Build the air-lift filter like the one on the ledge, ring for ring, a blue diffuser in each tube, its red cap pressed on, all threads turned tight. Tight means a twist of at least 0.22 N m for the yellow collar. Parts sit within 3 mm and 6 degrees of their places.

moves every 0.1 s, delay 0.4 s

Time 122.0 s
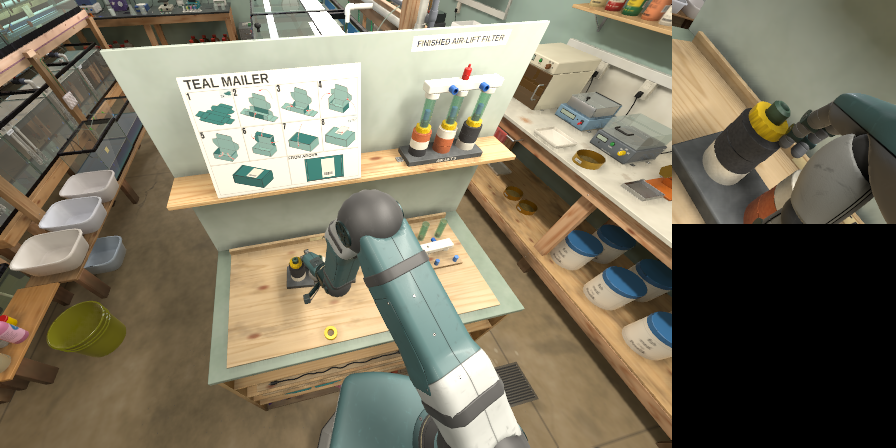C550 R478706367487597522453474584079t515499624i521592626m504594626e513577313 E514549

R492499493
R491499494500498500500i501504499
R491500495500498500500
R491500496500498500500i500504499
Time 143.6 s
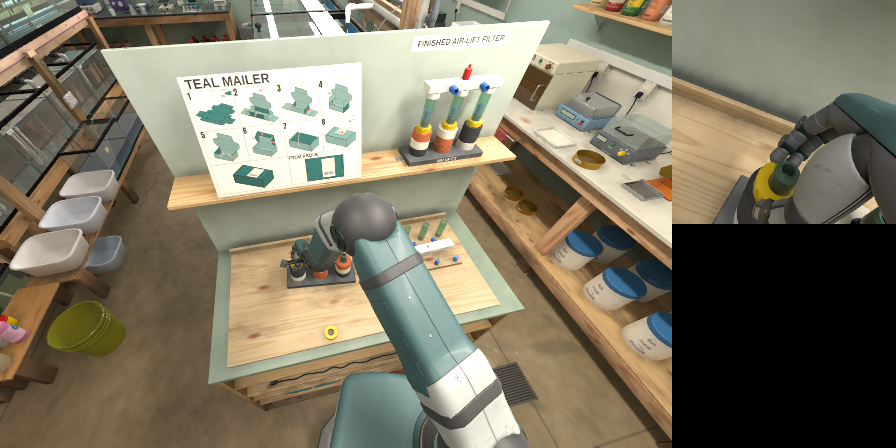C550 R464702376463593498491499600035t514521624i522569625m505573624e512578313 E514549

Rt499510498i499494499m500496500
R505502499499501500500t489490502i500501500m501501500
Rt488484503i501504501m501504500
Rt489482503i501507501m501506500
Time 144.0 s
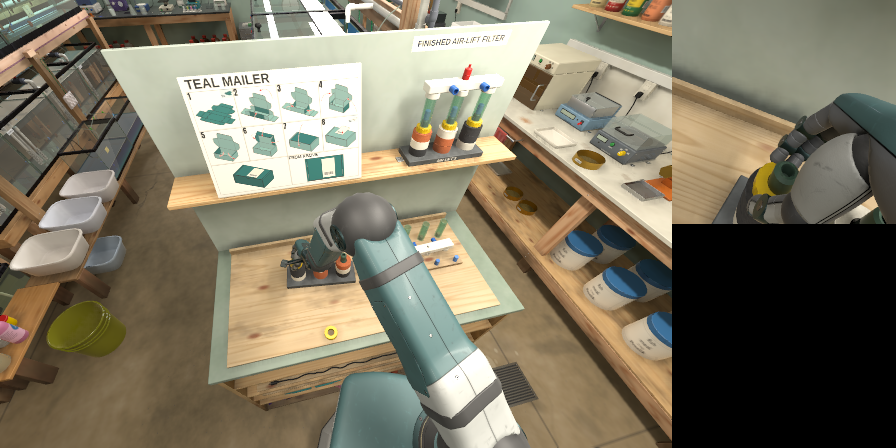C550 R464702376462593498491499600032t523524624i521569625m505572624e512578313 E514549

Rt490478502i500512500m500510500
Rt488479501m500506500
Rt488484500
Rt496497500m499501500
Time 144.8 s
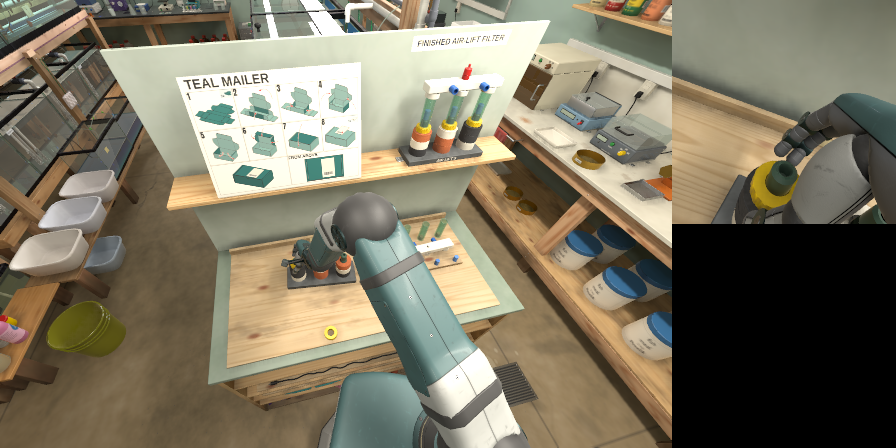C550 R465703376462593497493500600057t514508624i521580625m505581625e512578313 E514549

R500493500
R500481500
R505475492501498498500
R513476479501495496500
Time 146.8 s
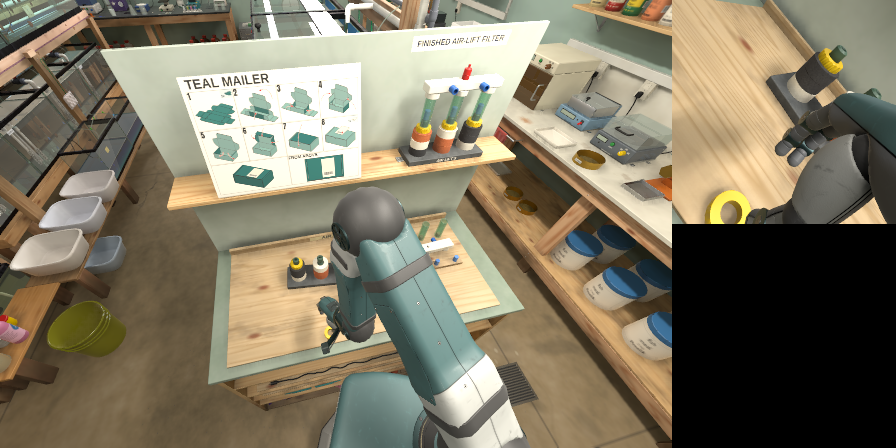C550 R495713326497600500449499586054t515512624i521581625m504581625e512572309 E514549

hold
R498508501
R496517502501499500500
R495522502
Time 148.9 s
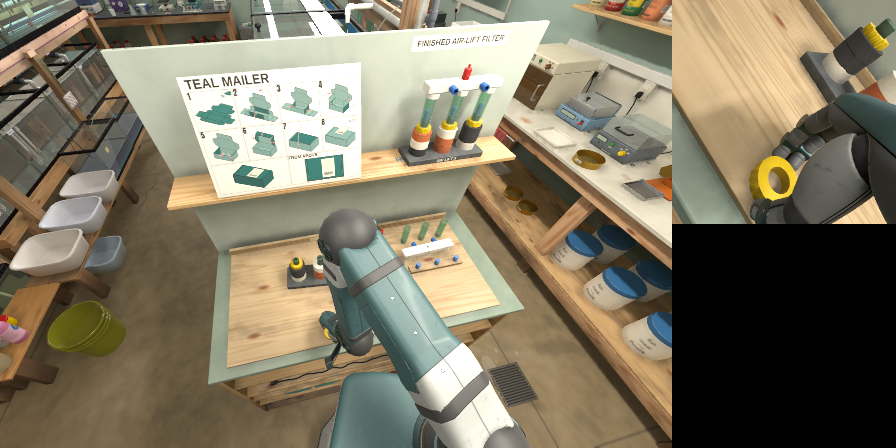C550 R496728323500600500445500583038t515521624i521574625m504575625e506588315 E514549

R500493503t501518496
R498481509500501500500
R497470519500502500500
R495463530500503500500
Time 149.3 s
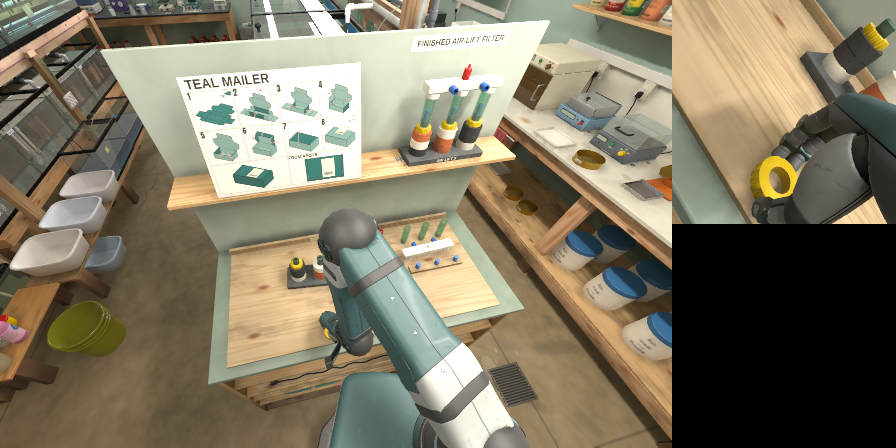C550 R496728323500600500445500583036t515522624i522572625m504573625e506588315 E514549

R493460539500504500500
R492461543500504500500
R493463544500504500500
R493464546500504500500
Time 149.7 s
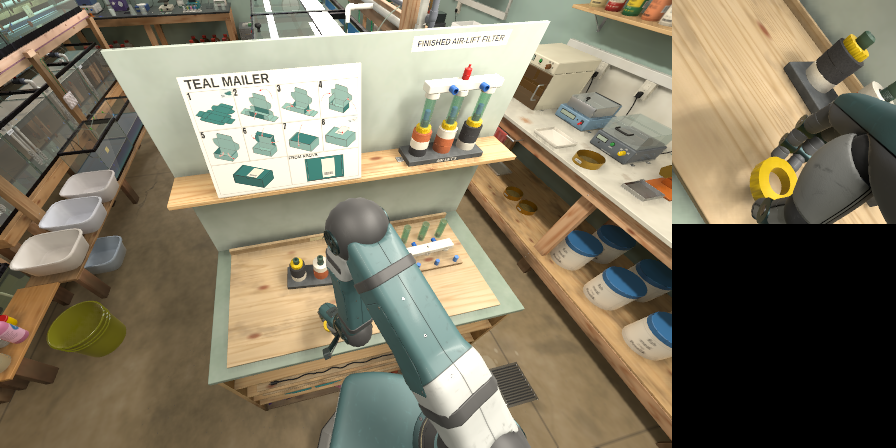C550 R495717331500600500447500585036t514521624i522572625m504573625e511576312 E514549

R492466548500504500500
R492468549501503500500
R491472550501503500500
R491478550500503500500
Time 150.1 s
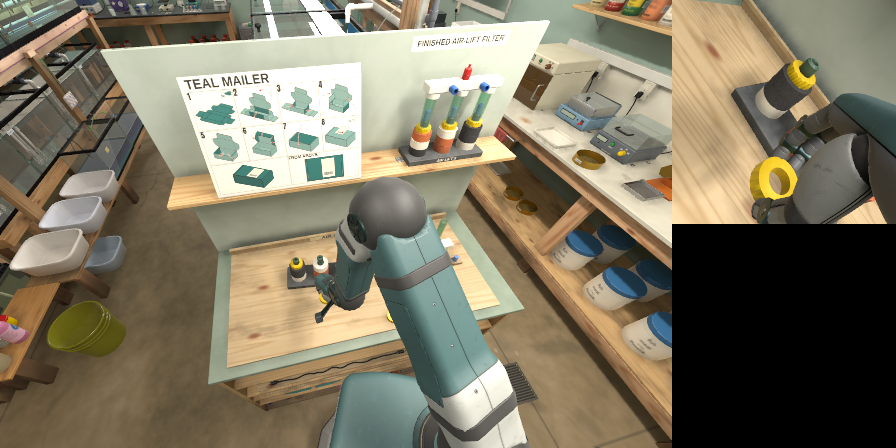C550 R491703346500600500451500587036t514521624i522572625m504573625e517566307 E514549

R493490543500503500500
R496506530
R498512517501501500500
hold
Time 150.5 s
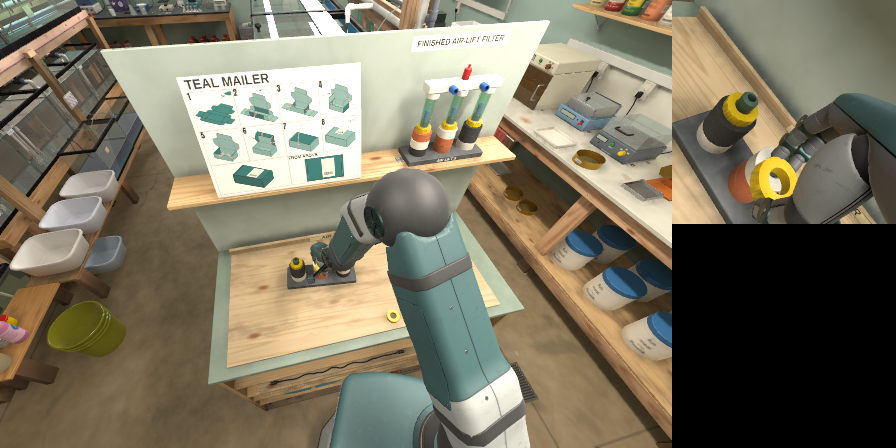C550 R487690370500600500456500590036t514521624i522572625m504573625e523561305 E514549

hold
R501500499
Rt503519496i499488497
hold
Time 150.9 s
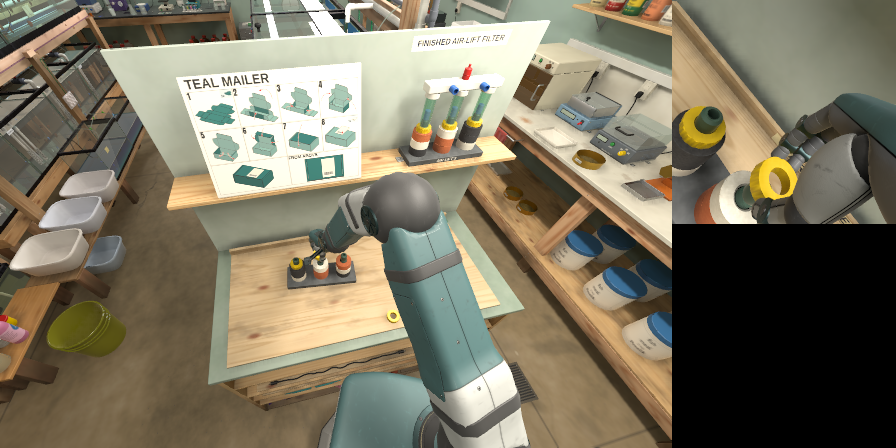C550 R485692378500600500458500591036t514521624i522572625m504573625e522566309 E514549

R501500498
R501502497
R500506499
R500510500
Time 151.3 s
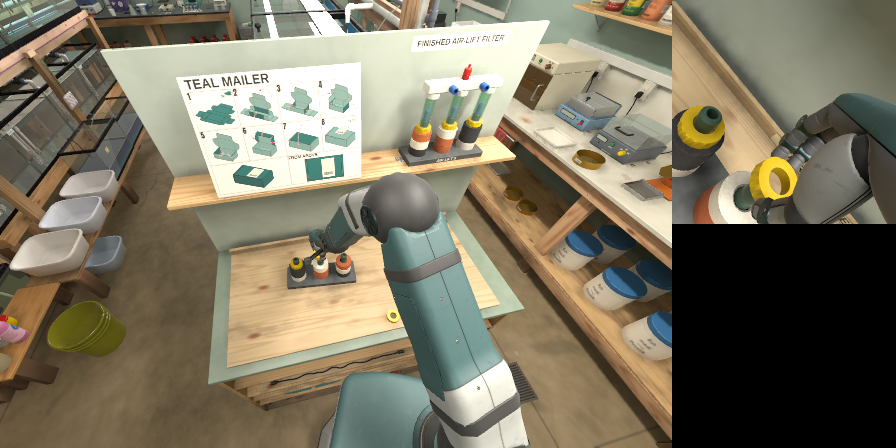C550 R486692378500600500458500591036t515521624i522572625m504573625e522566309 E514549

R500512500
R500512500
R500512499
R500512499
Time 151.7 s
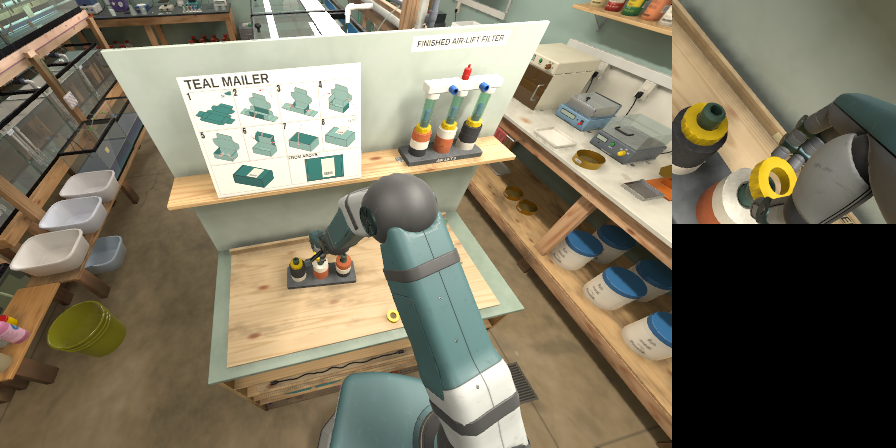C550 R486694378500600500458500591036t515521624i521572625m504573625e522567310 E514549

R500511500
R501508500499503502500
R501504501498507504500
R502501501497511507500
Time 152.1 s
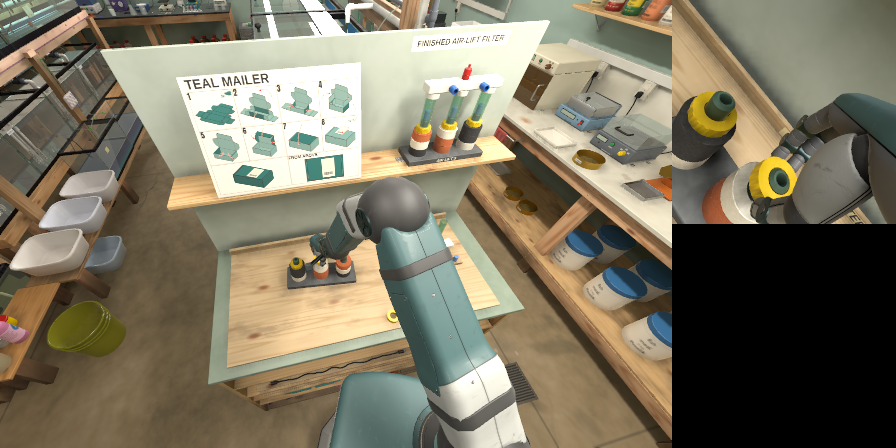C550 R486700377500600500458500591036t515521624i521572625m504573625e520571313 E514549

R502501501497514509500
R503501501497515511500t501519495
R503501500497516512500
R503501500498517513500
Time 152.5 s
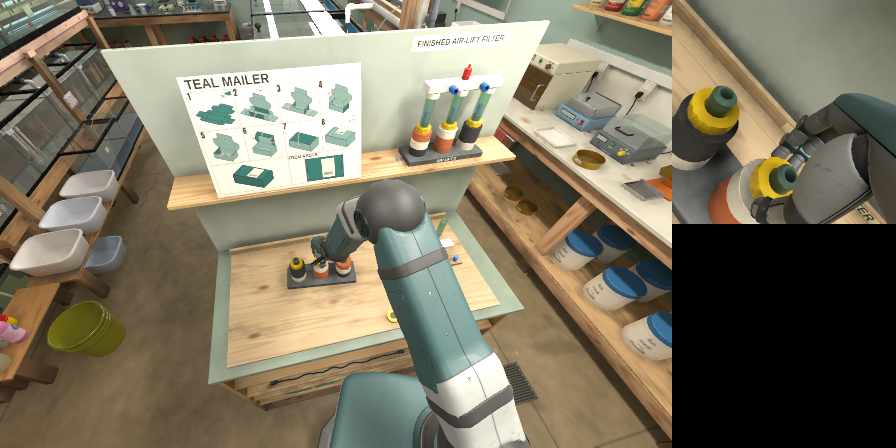C550 R486701378496600499463500593036t516522624i521572625m504573625e520572314 E514549

R503501500498517514500
R503501499499517514500
R503502499500516515500
R503502499501514514500
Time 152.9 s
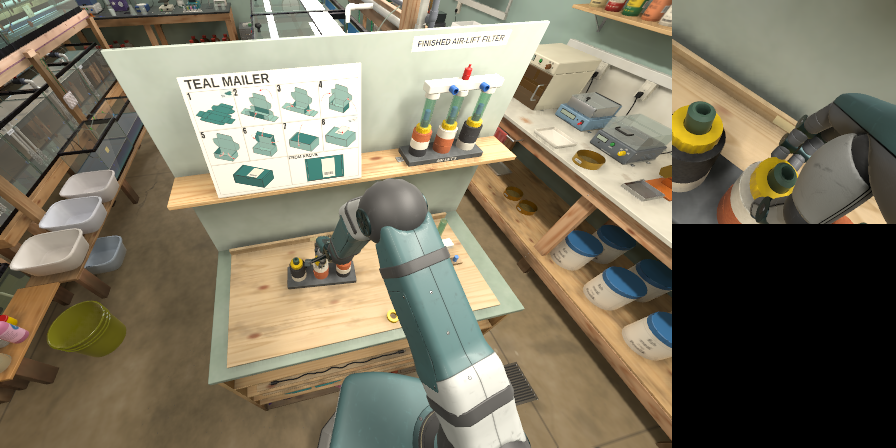C550 R486701378480598497485500599036t516522624i521572625m504573625e521573314 E514549

R503501499502512513500
R502501499501509510500t500519495
hold
R501500499500501502500
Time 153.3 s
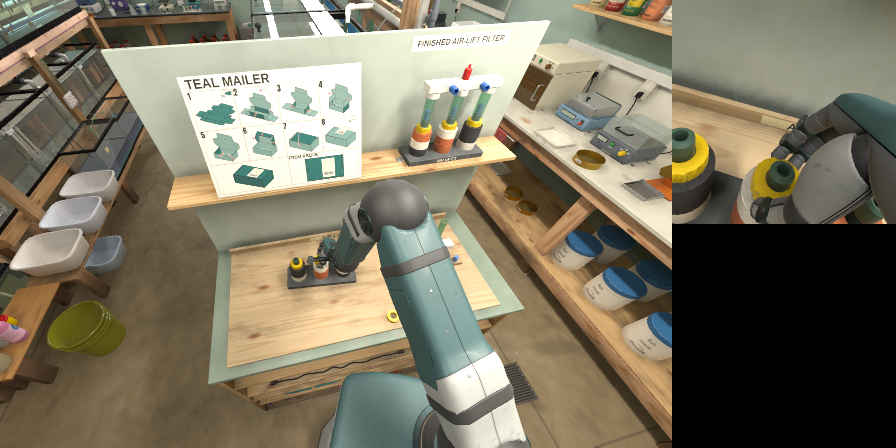C550 R486702378460592504508500600036t516521624i522572625m504573625e522574315 E514549

hold
hold
R500500499t499510498i499494499m500497499
Rt499500500i499500500m500499500
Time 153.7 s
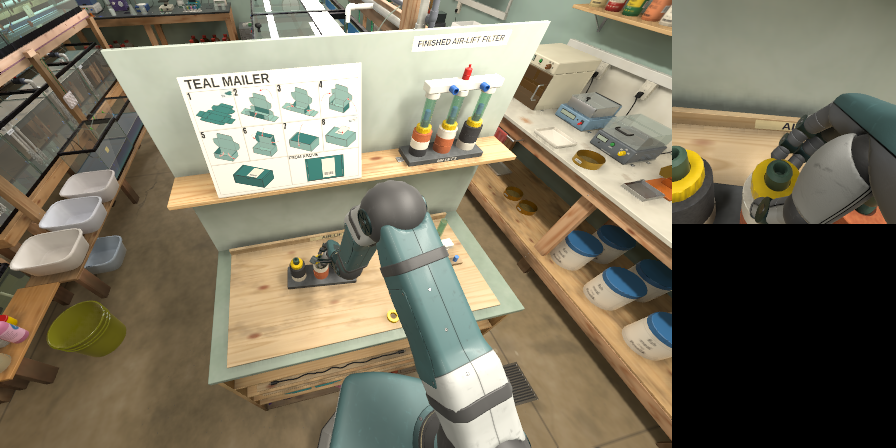C550 R487702378451587509518500598036t516521624i522572625m504572625e522575316 E514549

R499500499500499499500t500498500i500502500m500502500
R499500498501498498500t500496500i500504500m500504500
R498501497502494495500t500490500i500511500m500511500
R498501497503490491500t500479500i500523499m500520501
R498501497505486487500t500482500m500518500
R498501497507483485500i500511500m500511501
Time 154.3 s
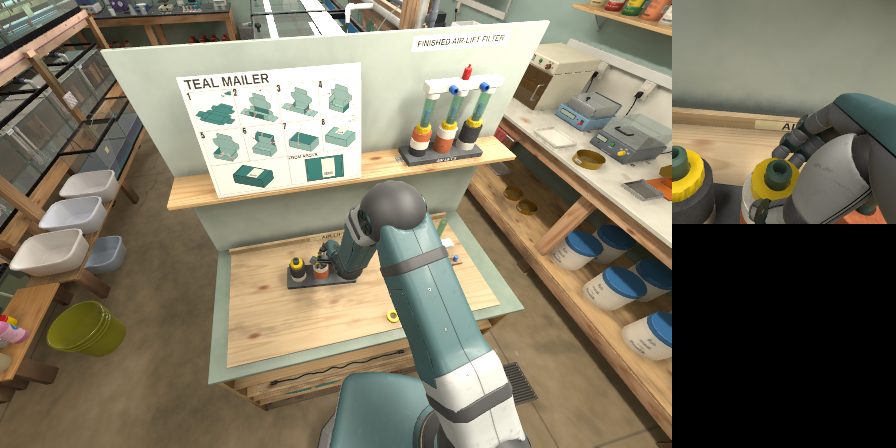C550 R486702378451587509518500598040t516519624i521574625m504574625e522575316 E514549

R499501496509482484500i500501500m500503500
R499502496510481484500t500499500
R500503495511482485500
R500504495511484487500
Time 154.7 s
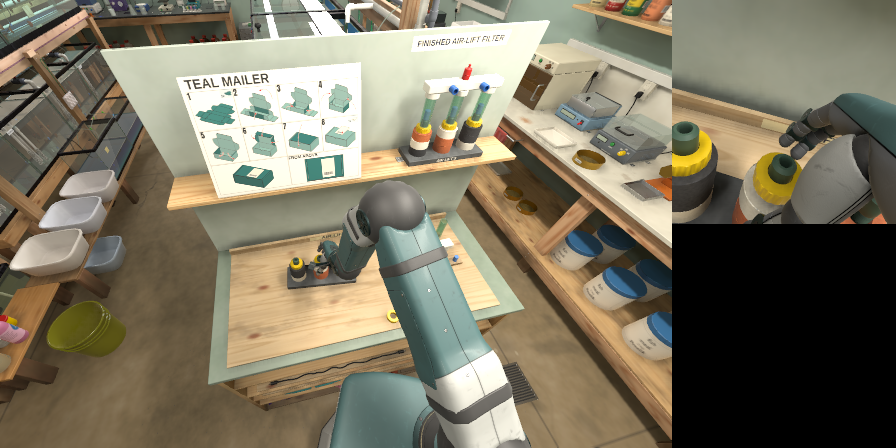C550 R486703376463593507502493600078t516501624i521595625m504593625e521575316 E514549

R500503495510487490500
R501503496509490492500
R502502495506494495500
R503502494
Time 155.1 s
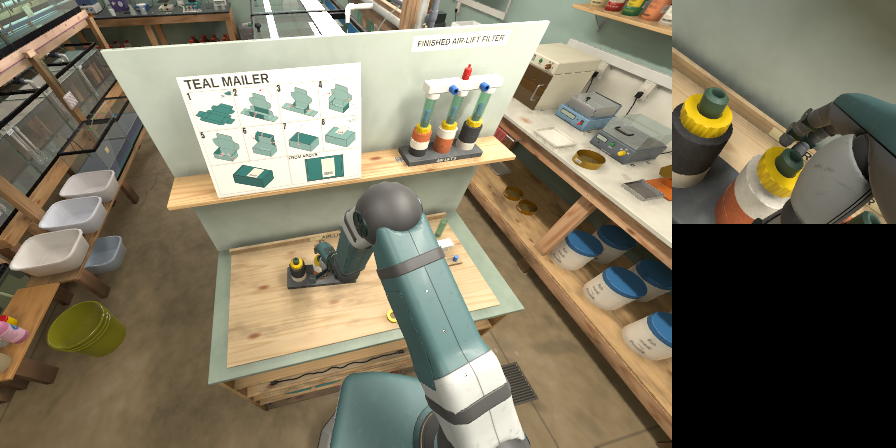C550 R487704375481597515473481594080t515499624i521594625m504594625e520575315 E514549

R504501496
R506500499500501500500
R507500501
R508500502500502500500m501499500
